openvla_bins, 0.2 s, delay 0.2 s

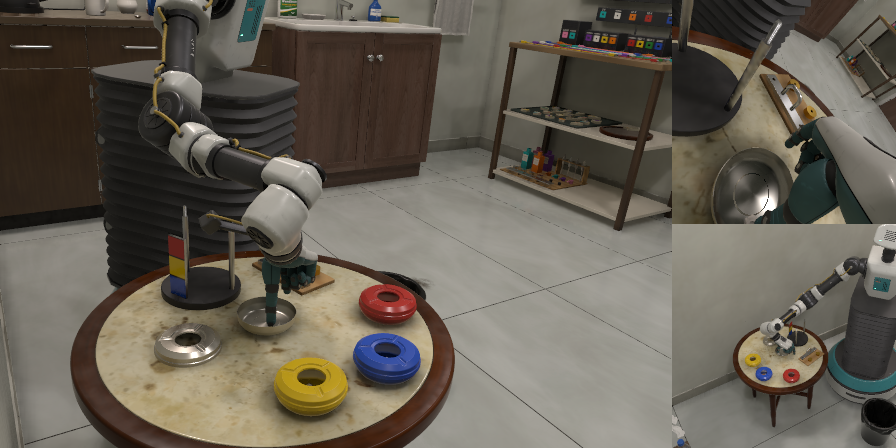R -94 129 978, -6 91 40, 17 -39 91, 61, tips 15 -6 124, 15 96 126, 7 44 74, -10 40 66, -22 39 60. Base. Camera 1030, 6 -92 -38

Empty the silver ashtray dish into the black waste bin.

124 126 122 126 153 137 157 128 128 128 128 128 128 128 128 128 128 128 128 128 128 128 128 128 128
